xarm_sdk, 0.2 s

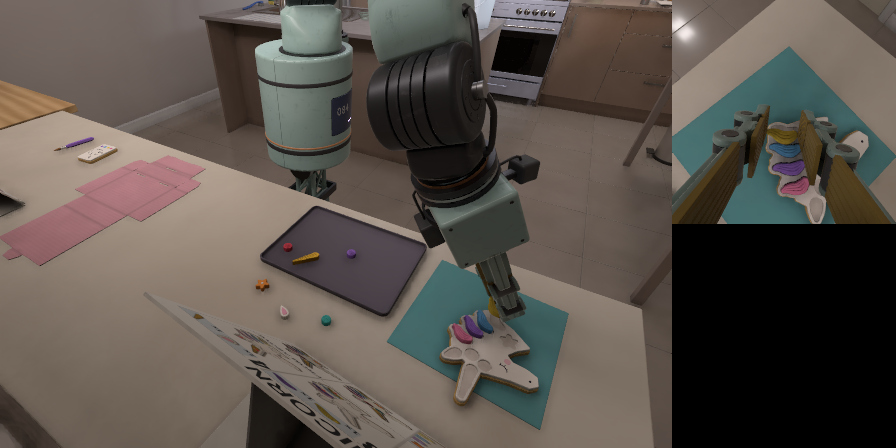R 708 -523 71, 38 30 -88, 60 -80 -1, 35. Camera 677 -951 486, -40 67 -62, 86 51 0
arm.set_servo_cartesian([707.8, -522.8, 71.3, -179.2, -28.8, 36.2])
arm.set_gripper_position(167)

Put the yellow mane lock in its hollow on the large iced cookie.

arm.set_servo_cartesian([717.6, -521.6, 62.0, -180.0, -29.7, 36.7])
arm.set_gripper_position(140)
